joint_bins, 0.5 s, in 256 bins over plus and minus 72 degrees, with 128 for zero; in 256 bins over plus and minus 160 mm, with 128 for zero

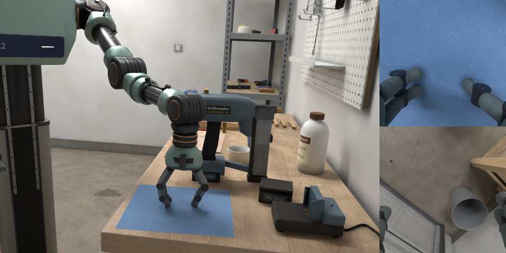R joints 56 0 58 0 -114 -90, 654 -238 195, 0 0 -100, 0 100 0, 126, tips 0 -75 146, 12 74 147, -12 74 147. L joints 51 -1 34 0 -86 -130, 650 224 17, -1 -1 -100, 66 75 -2, 49, tips 0 33 145, 12 -33 146, -12 -33 146. Torso joints 815. Camera 1264 -231 397, -77 59 -24, 60 80 4

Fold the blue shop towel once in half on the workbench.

128 128 128 128 128 128 255 128 128 128 128 128 128 128 128 128 128 128 129 128 128 128 77 128 122 127 128 133 128 128 133 128 128
